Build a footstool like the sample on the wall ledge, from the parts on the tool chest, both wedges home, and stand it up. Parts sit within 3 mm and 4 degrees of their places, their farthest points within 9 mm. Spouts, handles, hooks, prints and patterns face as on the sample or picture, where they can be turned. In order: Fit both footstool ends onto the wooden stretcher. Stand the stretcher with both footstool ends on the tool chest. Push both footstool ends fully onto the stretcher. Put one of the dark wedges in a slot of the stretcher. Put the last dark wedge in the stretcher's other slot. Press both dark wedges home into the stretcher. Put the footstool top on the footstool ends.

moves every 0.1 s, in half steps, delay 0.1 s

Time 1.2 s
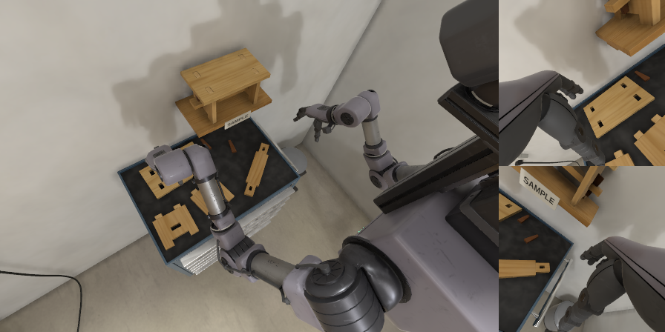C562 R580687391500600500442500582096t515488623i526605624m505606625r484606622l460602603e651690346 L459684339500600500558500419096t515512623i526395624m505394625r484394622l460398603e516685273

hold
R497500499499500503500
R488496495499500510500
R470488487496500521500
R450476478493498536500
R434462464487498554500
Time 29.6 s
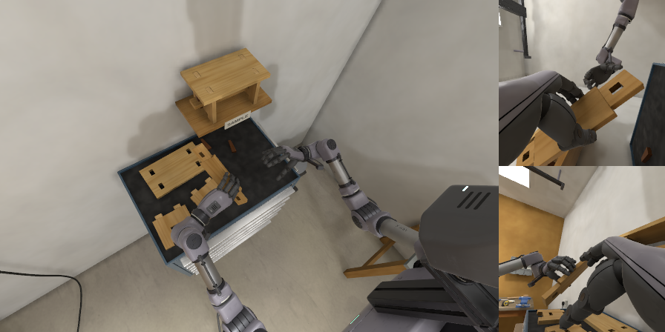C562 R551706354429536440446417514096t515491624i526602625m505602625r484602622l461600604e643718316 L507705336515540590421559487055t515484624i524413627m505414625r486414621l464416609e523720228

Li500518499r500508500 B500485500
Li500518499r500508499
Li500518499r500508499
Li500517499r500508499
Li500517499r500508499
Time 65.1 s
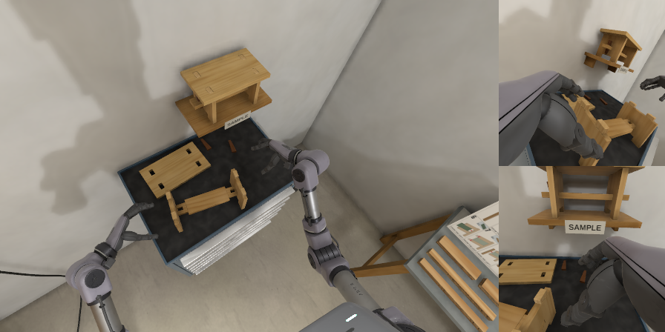C562 R535701362441581493468485594086t514495624i525594628m505598626r485599622l462596606e589711276 L444711302580549535528521406088t515504625i525402626m505401625r485401622l461403606e452715194

Ri500504498
Ri500504498
Ri500504498
Ri500505498
R498508497498498504500i500505498 L496506505499498498500
R494518494494496510500i500505498 L493514511498496497500
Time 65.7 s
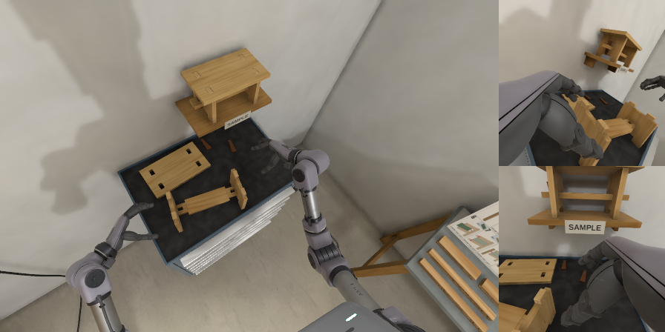C562 R535701362441581493468485594086t514495624i525594628m505598626r485599622l462596606e590711276 L444711302580549535528521407088t515504625i525402626m505401625r485401622l461403606e452715194

R492538491490494519500i500504498 L490528519497494495500
R489558485484492525500i500504498 L489542525495492491500
R489576481481492527500i500504498 L496552525493492488500
R488586479481494527500i500504498 L505558525490492487500
R489592476481496527500i500504498 L512562525490492487500
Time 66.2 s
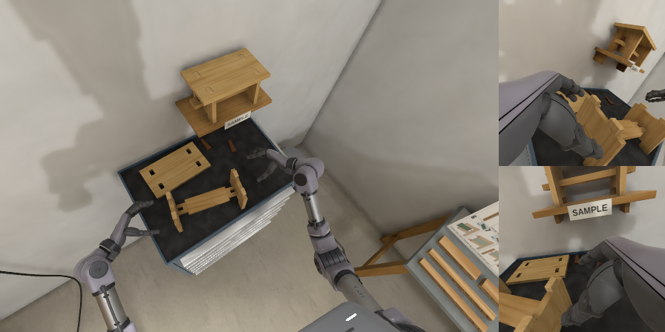C562 R531715358428566480465490593086t514495624i525594628m505598626r485599622l462596606e596715272 L442721307582544538535515408088t515504625i525402626m505401625r485401622l461403606e454715198

R488594470481496527500i500504498 L517566525490494487500
R487588468480498530500i500504498 L517566522490494490500
R484582468479502528500i500505498 L516562521490494490500
R488560475484502521500i501505498 L513546515493496492500
R492538482492502514500i500505498 L509530511495496496500
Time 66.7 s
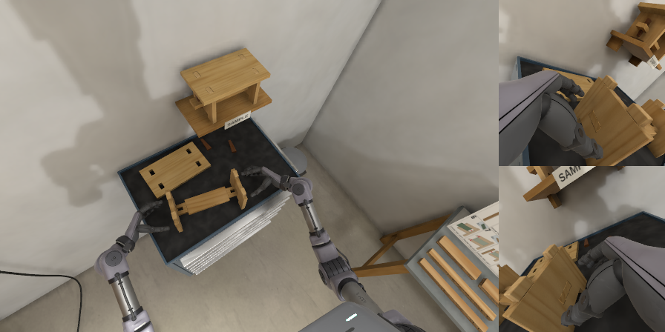C562 R527736350415542469465499594086t514495624i525594628m505598626r485599622l462596606e601720264 L446737313584538539541502409088t515504625i525402626m505401625r485401622l461403606e461716204

R496516493497502506500i500504498 L501514506
R498506497i500504498 L501504502
Ri500504498
Ri500504498
Rt501498500i501507498m500503500r500503500l499502499 Lt500502500i500498500m500498500r500498500l500499500
R495498498 L505500502t500503500i500497500l500499499
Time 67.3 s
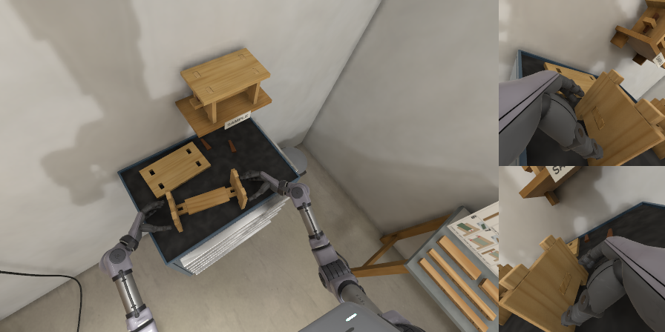C562 R526740348413538468466500594086t515495624i525594628m505599626r485599622l462596606e602722262 L447740315584537540542501409088t515505625i525402626m505401625r485401622l461403606e462716206

R486498496498498501500 L512500505i500498500m500498500
R480500493 L518500508
R477500492 L524498510
R476500490 L524500510
R476500490 L523500508
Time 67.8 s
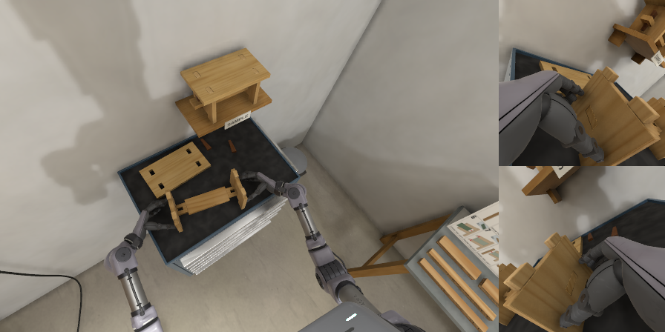C562 R522740346413537467465500594091t515493624i525597627m505601626r484601622l461598605e599722261 L451739316584538540542501409093t515507624i525399626m505399625r484399622l462405607e465717207

R475500489 L526500509
R472500486i501505498 L531502510
R468500484i501506497 L533502514
R466500485i501506496 L533502514
R469502486i501507496 L535502513i500501500
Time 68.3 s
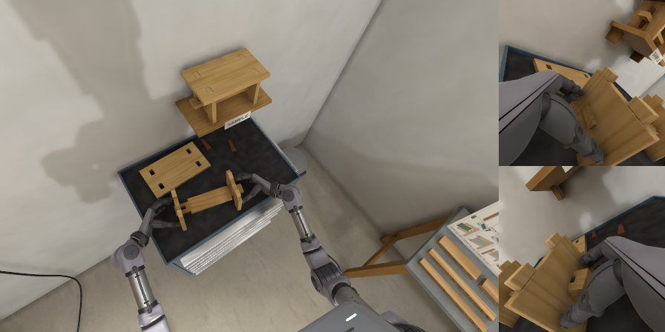C562 R517739344413538467465500594092t515493624i525598627m505601626r484601622l461598605e595723260 L455739318584538540543500409094t514508624i525399626m505399625r484399622l462405607e468719208

R470502487i501506496 L534502511
R472502486 L531502510
R475502489 L526502509
R490500494i500502501 L511502503
R505500502i500501501 L494500497t502499500
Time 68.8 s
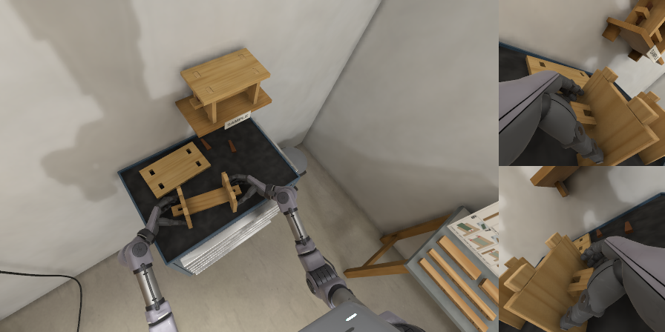C562 R513739342413538467464501593096t514491624i526604623m505601626r484601622l461598605e590723258 L460739320584538539542500409094t514508624i526399625m505399625r484399622l462405607e472720209

R529492511t502502501i500500501 L469492486500500500500t502499500i500502500
R551484521i500497502 L446484478i500501500
R554482522t500500501i500496502 L447480479i500499500
R539486517 L464486486t499501500
R521492509 L482494492
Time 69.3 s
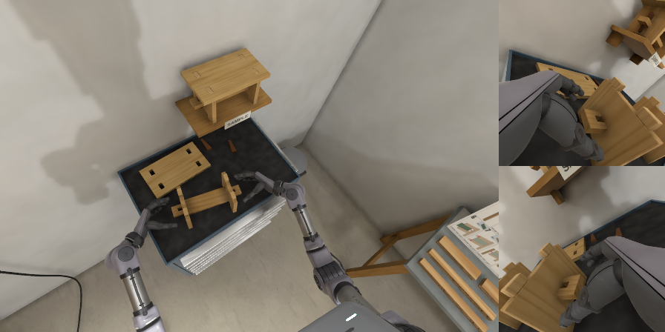C562 R522737346413537467465500594093t516493625i526602625m505601626r484601622l461598605e597722261 L451736316584538539542500409093t516507624i525399625m505399625r484399622l462405607e466718207

L494498497
hold
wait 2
Lm500505500
Lt500501500i500498500m500524495r502517499l500501500
Lt500503499i500497499m500548476r504546486l506530502
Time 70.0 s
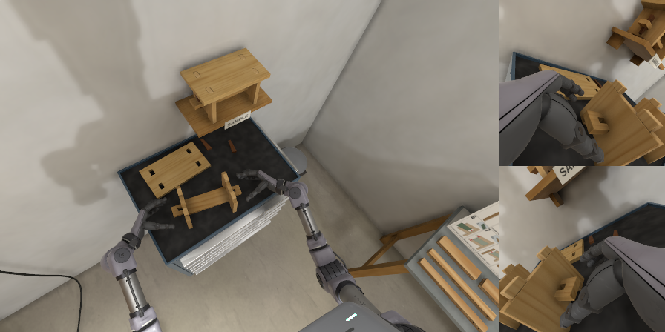C562 R523736347413537467465500594093t515493625i525601626m505601626r484601622l461598605e599722262 L450736316584538539542500409092t515508624i525399625m505403625r484400622l462405607e464717206

Lt500504499i500497499m500547460r504555462l511554483
Lm500528457r502538450l510550457
Ll504524455
Lm500501490
Lm500501497r500500494l500500492
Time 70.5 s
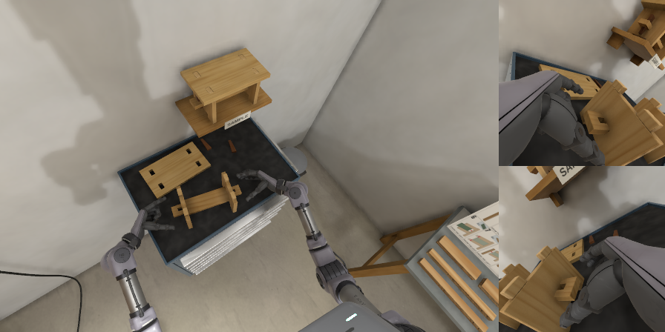C562 R523736347413537467465500594093t515493625i525601626m505601626r484601622l461598605e599722262 L450736316584538539542500409071t515512623i526395624m505456576r489460571l473464566e464717206

Lr500500496l500499496
Rt500499500m500495500r500499500
Rt499498499i500501499m500476495r501484500l501494502
Rt499496499i500503499m500452476r504454486l506470504
Rt500496499i500504499m500452460r504444461l511445485
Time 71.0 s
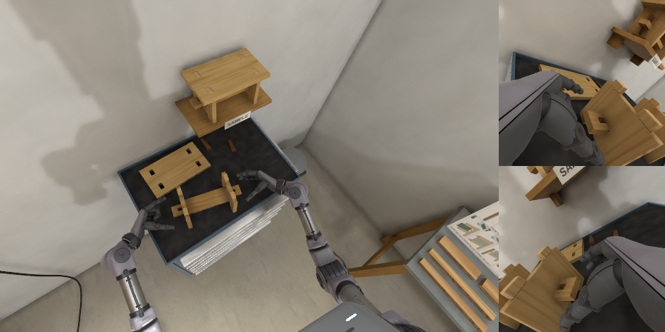C562 R523736347413537467465500594086t515491624i526601625m505583622r485590622l462593607e599722262 L450736316584538539542500409071t515512623i526395624m505457574r489460566l473463560e464717206

Rm500472457r502461448l510450460
Rm500491473r500486462l504474453
Rm500499490
Rm500499497r500500495l500500492
Rl500500497 L497498499t500499500i499505501
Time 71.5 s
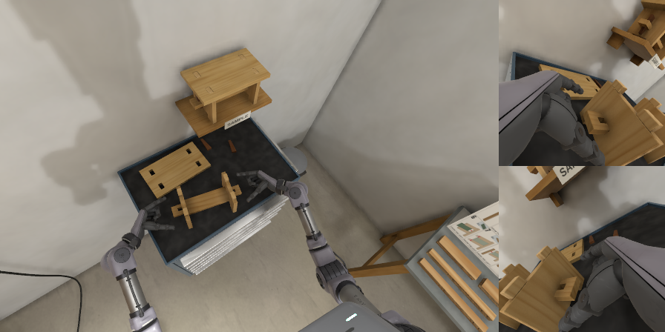C562 R523736347413537467465500594072t515488623i526605625m505544575r489540568l473537561e599722262 L450736316584538539542500409071t515512623i526395624m505457574r489460566l473463560e464717206

R504494491502500499500 L494490497496494500500t500496501i499509501
R506488478504498500500 L489476493490488499500t500493501i499511501
R512482464505498497500 L486460483484482500500t500490501i499510500
R514478451507496496500 L478442473479476500500t500489501i499510500
R515480441509496495500 L478426462478470501500t500489500i499510500
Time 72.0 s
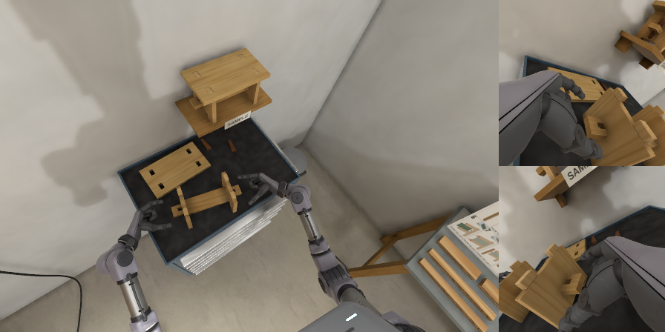C562 R525733341414540468464498593071t515488623i526605625m505543574r489540567l473537559e601724258 L447729313580541544551493414054t515503624i524409626m505457574r489460566l473463560e465719203

R515484434509496495500 L483418454480468502500t500489500i499510500
R515488434506498494500 L491418448482468501500t500489500i500505500
R516490438506500494500 L497424446482468501500t500501500i500501500
R513490442506498494500 L502434443485466502500t500490499i499512498m500500499r500500499l500500499
R512490445507498496500 L505442444487466501500t500502500i500501500m500499500r500499500
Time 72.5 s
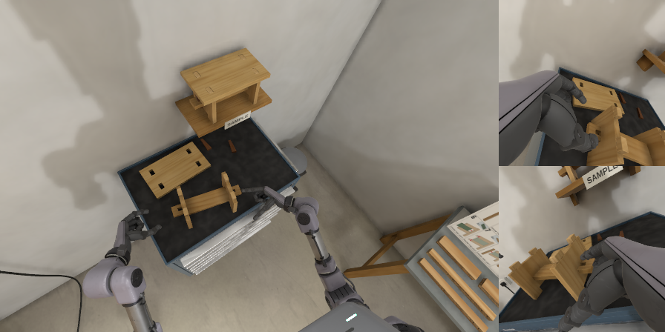C562 R529729325417546470462493592071t515488623i526605625m505543574r489540567l473537559e608729244 L443709301564551558574480436038t515491625i524420626m505457574r489460566l473463560e468723196

R513490449505498497500 L502454451488466500500t500498500i500499500
R509490458502498496500 L498468460490468499500t500499500m500500501
R507490471502496496500 L498482471492472498500l500500501
R505492481 L496490481494480497500r500501500
R504494491 L498496492496490498500
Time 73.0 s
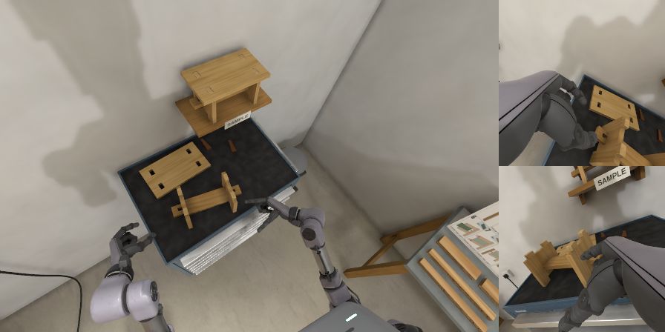C562 R532727314419551470460491591071t515488623i526605625m505543574r489540567l473537559e611731234 L442700290545556569589475462032t515486624i523421625m505456575r489459566l473463559e476725198

hold
L501502502500500500500
L501502502
hold
B502496499
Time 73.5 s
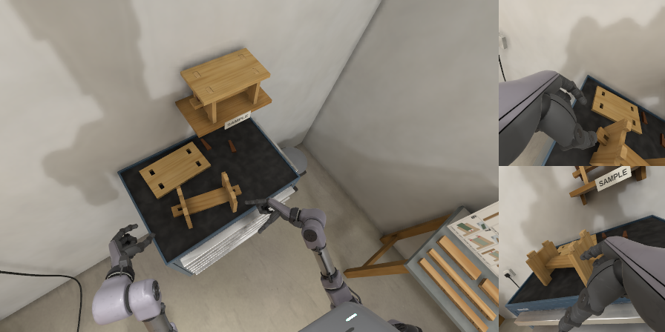C562 R533727313419551469460491591071t515488623i526605625m505543574r489540567l473537559e612731234 L442700290544556570590474464032t515486624i523421625m505456575r489460566l473463560e477725199

B505488497
B510478494
B514469491
B517460488
B520453486
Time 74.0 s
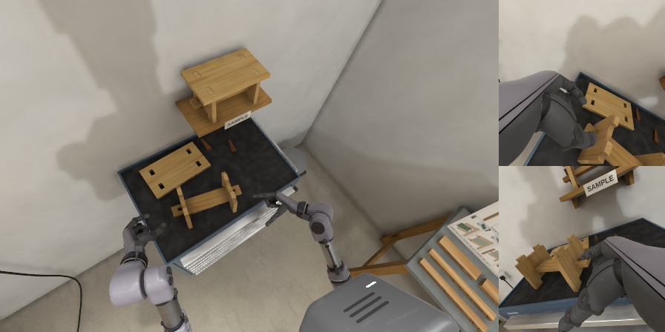C562 R542727322419551471462491592071t515488623i526605625m505543574r489540567l473537559e619731240 L451700300545556569589474463032t515486624i523421625m505456575r489460566l473463560e483725207

B523447484
B526441483
B527438482
B528435482
B528434481
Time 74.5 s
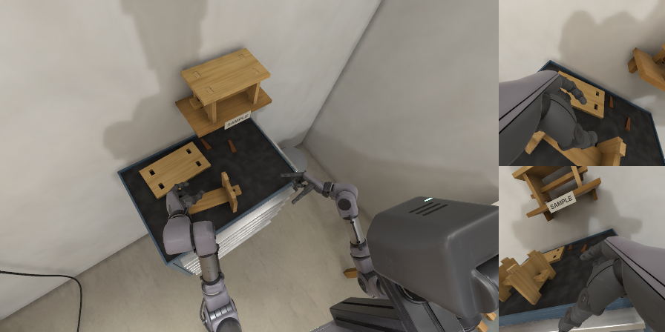C562 R572727346417550476467491594071t515488623i526605625m505543574r489540567l473537559e642731259 L479700330549556566587474457032t515486624i523421625m505456575r489460566l473463560e505725234

R500500500 B527436481
B526438482
B525442483
B523448485
B520454487
